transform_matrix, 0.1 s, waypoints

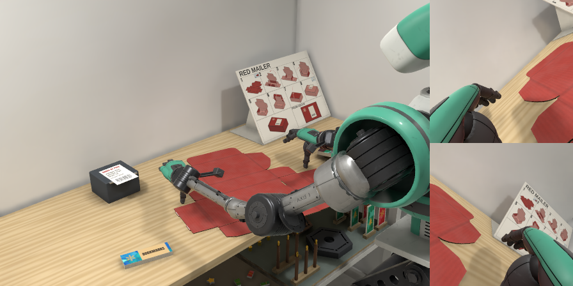R 625 -252 864, 50 -7 -86, 86 -10 51, 96, tips 15 -12 123, 21 106 124, 4 106 125, -13 107 122, -28 104 102. L 735 184 861, 46 -19 -87, -80 33 -49, 96, tips 15 12 123, 21 -106 124, 4 -106 125, -13 -107 122, -28 -104 102. Base. Camera -409 977 1644, 70 -58 -42, -65 -76 -3
right matrix: 0.117 0.858 0.501 0.625 0.993 -0.095 -0.069 -0.252 -0.012 0.506 -0.863 0.864; gripper: 0.096; thumb: 0.015 -0.012 0.123; index: 0.021 0.106 0.124; middle: 0.004 0.106 0.125; ring: -0.013 0.107 0.122; little: -0.028 0.104 0.102
left matrix: -0.380 -0.805 0.456 0.735 -0.925 0.329 -0.189 0.184 0.001 -0.494 -0.870 0.861; gripper: 0.096; thumb: 0.015 0.012 0.123; index: 0.021 -0.106 0.124; middle: 0.004 -0.106 0.125; ring: -0.013 -0.107 0.122; little: -0.028 -0.104 0.102
base: 0.000 0.000 0.000

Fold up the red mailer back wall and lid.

right matrix: 0.125 0.854 0.505 0.625 0.992 -0.106 -0.066 -0.252 -0.002 0.510 -0.860 0.859
left matrix: -0.373 -0.808 0.455 0.735 -0.928 0.324 -0.185 0.184 0.002 -0.491 -0.871 0.859
base: 0.000 0.001 0.001
